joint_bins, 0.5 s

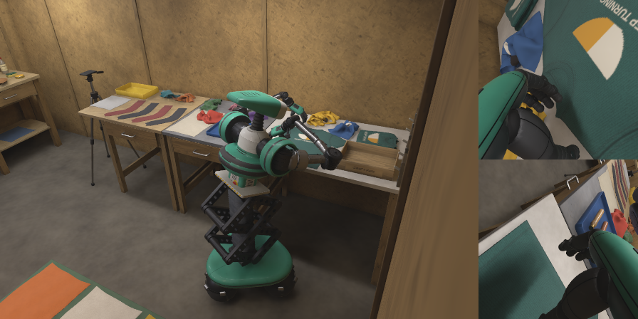R joints 88 19 -70 117 87 -69 -44, 351 137 88, 32 23 -92, -65 76 -4, 96, tips 15 -12 123, 21 106 124, 4 106 125, -13 107 122, -28 104 102. L joints 87 52 -59 70 93 -69 -56, 678 321 60, 21 14 -97, -47 88 3, 61, tips 15 -9 124, 21 -85 125, 4 -84 125, -12 -85 122, -27 -84 111. Torso joints 141. Base. Camera -853 -1352 1164, 44 72 -53, 83 -55 -5

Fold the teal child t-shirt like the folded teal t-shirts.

142 119 125 118 161 115 186 255 128 128 128 128 128 128 128 128 128 128 128 128 128 128 128 128 128 128 128 128 128 128 162 128 128 128 128 128 128 128 128 128 128 128 128 128 128 128 128 128 128 128
